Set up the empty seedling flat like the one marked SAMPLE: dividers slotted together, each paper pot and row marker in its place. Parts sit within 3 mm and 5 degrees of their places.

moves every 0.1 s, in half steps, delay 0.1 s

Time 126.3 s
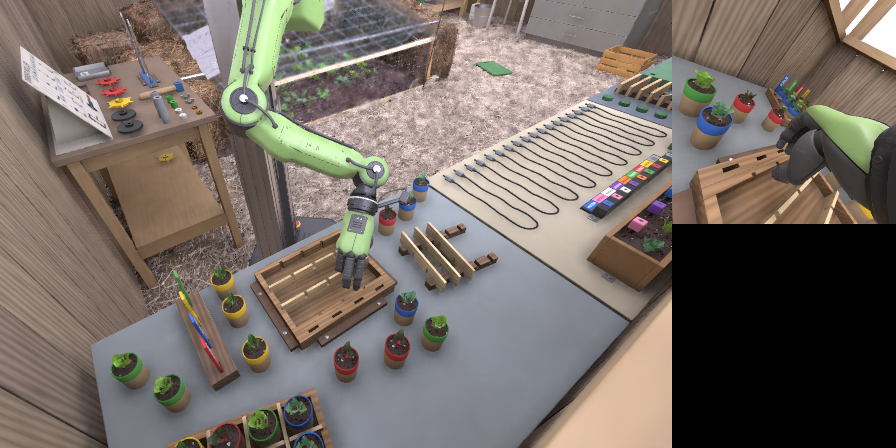C543 R507645359488596474474471408026t514526625i524568626m506567625r490540566e453576413

R500500500 B500500501
B500500510
B500500526
R503500501 B500500544
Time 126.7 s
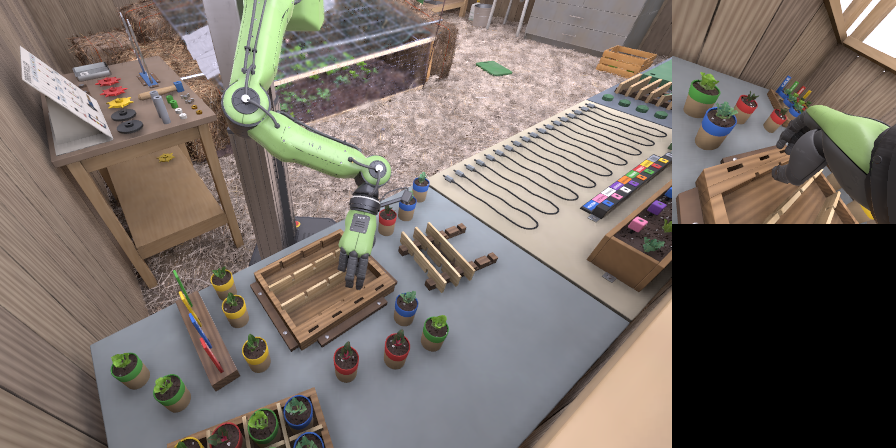C543 R510645360488596474476471407026t514526625i524568626m506567625r490540566e454576412

R505498502 B500500556
B500500562
B500500561
B500500554
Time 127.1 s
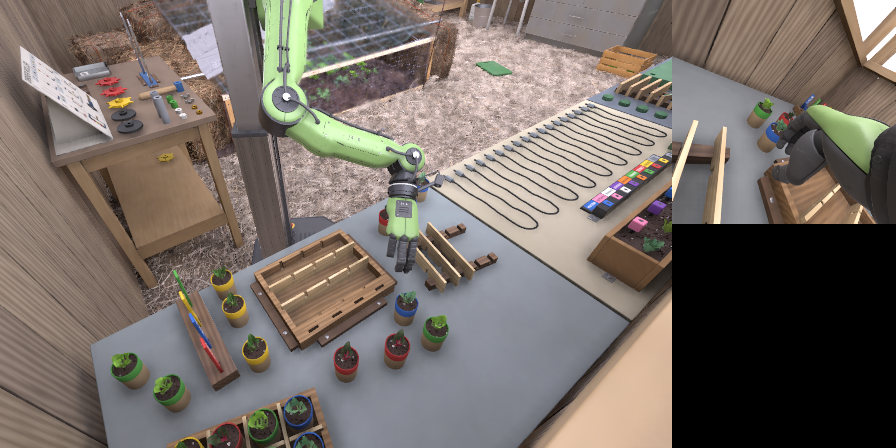C543 R537644372493596472492472404026t514526625i524568626m506567625r490540566e471576413

B500500540
R498500500 B500500523
hold
R496502498
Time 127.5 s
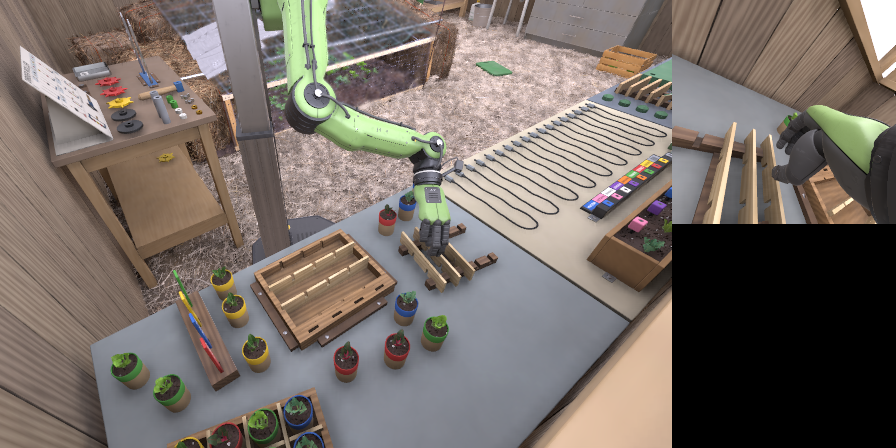C543 R552644381496596471502471404026t514526625i524568626m506567625r490540566e485576416

hold
hold
hold
hold
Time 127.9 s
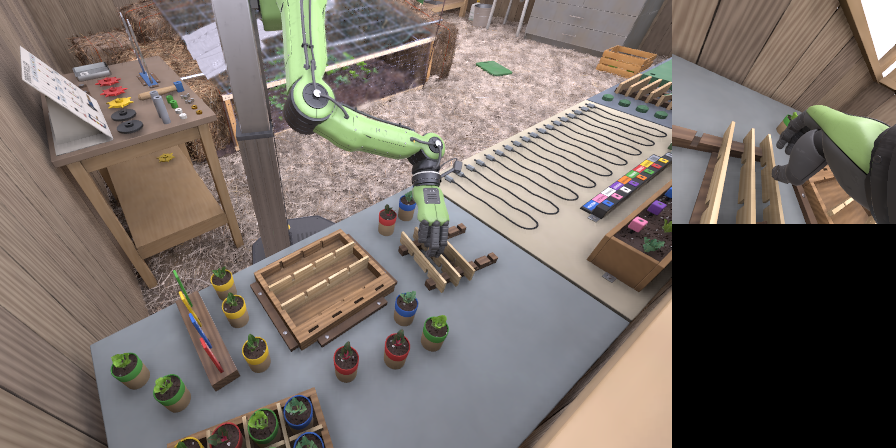C543 R551645381496596471502471404026t514526625i524568626m506567625r490540566e484576416

R502500500500506498500
R506500497499514494500
R512500497501524488500
R518500496500536484500
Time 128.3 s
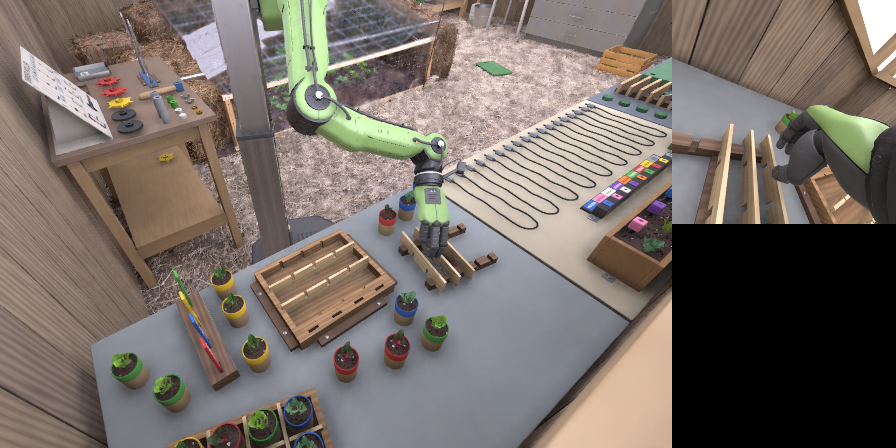C543 R552645380497596472494472404026t514526625i524568626m506567625r490540566e486577417

R524500496500548480500
R527500493500554476500
R528500495500558476500
R526500495500560476500
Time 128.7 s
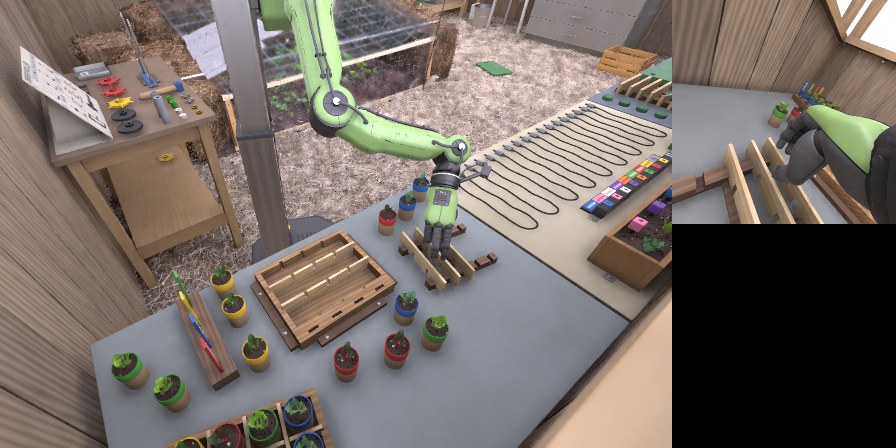C543 R558645379503596472455476414026t514526625i524568626m506567625r490540566e496582423

R524500498500560476500
R522502498498558478500
R518504498498552482500
R514508501498542484500
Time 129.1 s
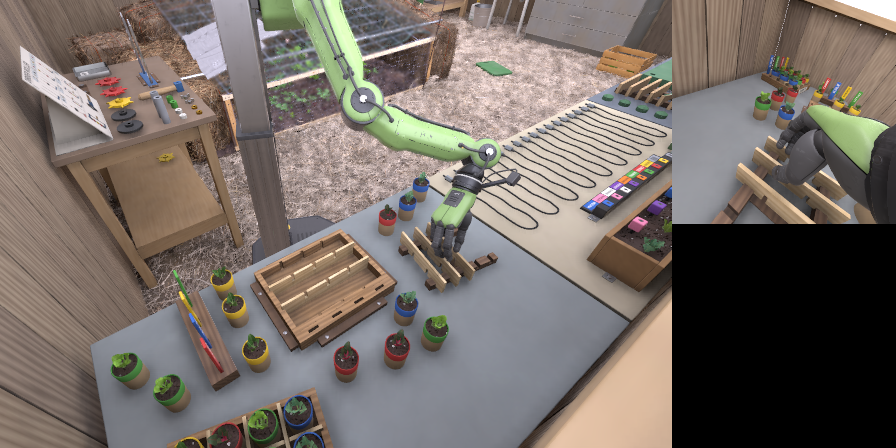C543 R563646378506595470419487442026t514526625i524568626m506567625r490540566e512583430

R508506501499530488500
R504504502499518492500
hold
R498500500500502500500
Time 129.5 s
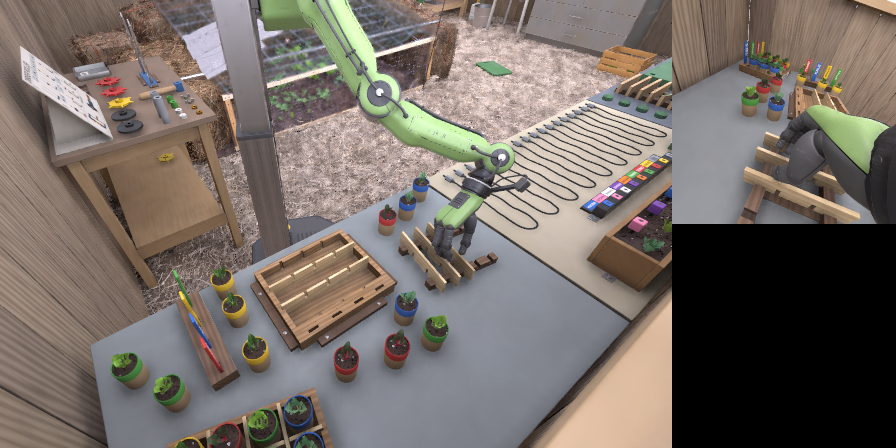C543 R565647379507594468409493460026t514526625i524568626m506567625r490540566e522581434

hold
R500500500
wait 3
R500494500
R500482500e498484500
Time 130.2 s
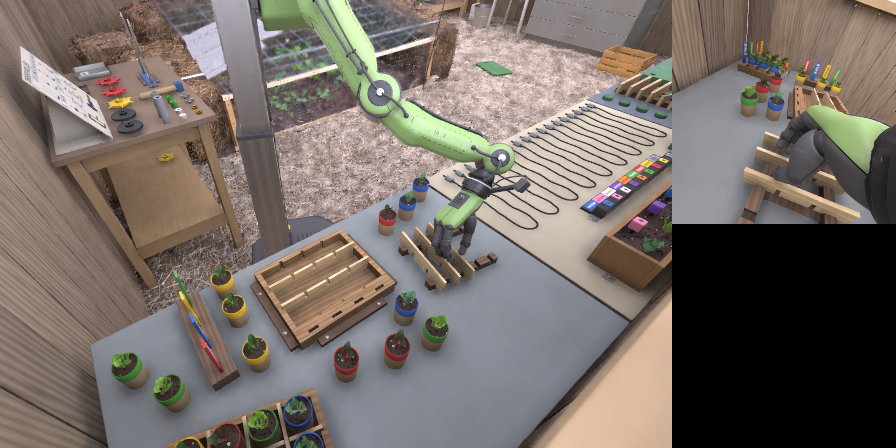C543 R565647378507594468409493460026t514526625i524568626m506567625r490540566e522580434

R500466500e498468500
R500452500e498458498
R498450502e498458498
R498454502e498458500
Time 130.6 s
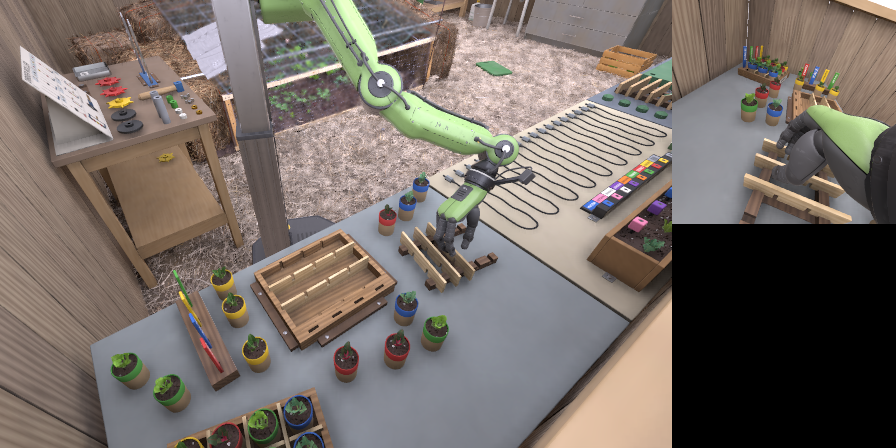C543 R565640378507594468409493460026t514526625i524568626m506567625r490540566e522574434

R498466500e500458502
R498482500e500472502
hold
hold
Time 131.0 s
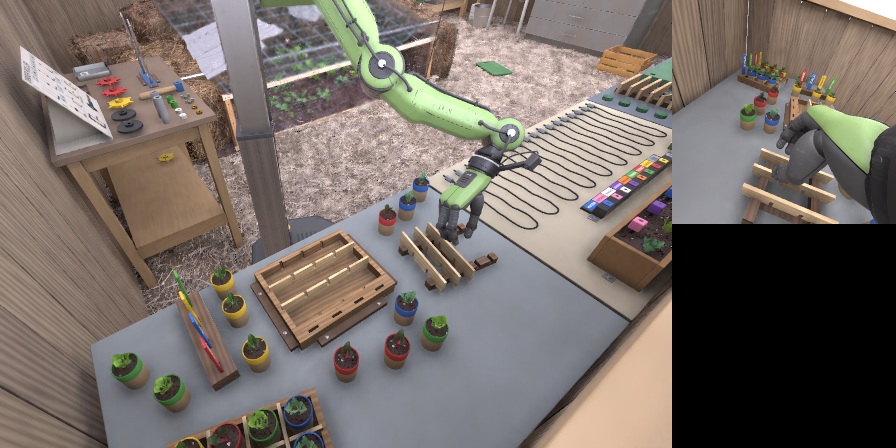C543 R565633378507594468409493460026t514526625i524568626m506567625r490540566e522566434

hold
R502498500
hold
R496504502
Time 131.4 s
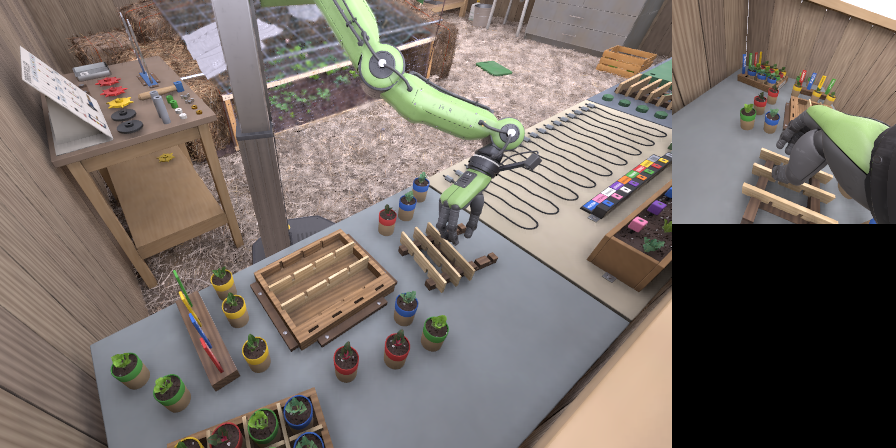C543 R565633379507594468409493460026t514526625i524568626m506567625r490540566e522566434

R493514509498500500500
R485528516498500498500
R480538522498500498500
R474544525498500498500
